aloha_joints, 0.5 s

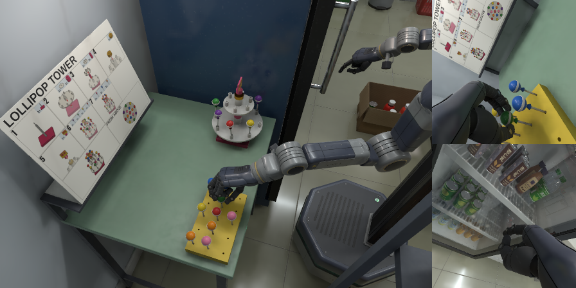R joints -30 -53 25 126 -5 -44 22, 261 -311 856, -2 -21 -98, 100 -7 0, 0, tips 33 78 95, 29 110 122, 6 40 64, -10 37 59, -22 38 55. L joints -2 11 41 90 0 -41 -39, 492 484 884, 16 46 -87, -95 -16 -26, 20, tips 15 -29 124, 24 -64 126, 7 -64 126, -10 -40 66, -21 -39 59. Torso joints 660. Base. Camera 303 864 1652, 30 -55 -78, -89 -46 -1
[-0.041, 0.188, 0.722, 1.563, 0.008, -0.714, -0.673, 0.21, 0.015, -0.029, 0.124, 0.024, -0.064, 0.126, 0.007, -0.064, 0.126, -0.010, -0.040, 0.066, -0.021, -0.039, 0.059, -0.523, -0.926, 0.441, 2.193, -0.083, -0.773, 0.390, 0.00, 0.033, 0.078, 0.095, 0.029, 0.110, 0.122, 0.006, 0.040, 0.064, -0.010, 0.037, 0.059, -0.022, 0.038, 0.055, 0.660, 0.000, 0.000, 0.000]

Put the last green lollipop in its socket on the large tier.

[-0.043, 0.188, 0.721, 1.572, 0.005, -0.724, -0.670, 0.02, 0.017, -0.045, 0.120, 0.023, -0.057, 0.124, 0.006, -0.056, 0.123, -0.010, -0.040, 0.063, -0.021, -0.039, 0.057, -0.523, -0.926, 0.441, 2.193, -0.083, -0.772, 0.390, 0.00, 0.033, 0.078, 0.095, 0.028, 0.109, 0.122, 0.006, 0.041, 0.064, -0.010, 0.037, 0.059, -0.022, 0.038, 0.055, 0.660, 0.000, 0.000, 0.001]
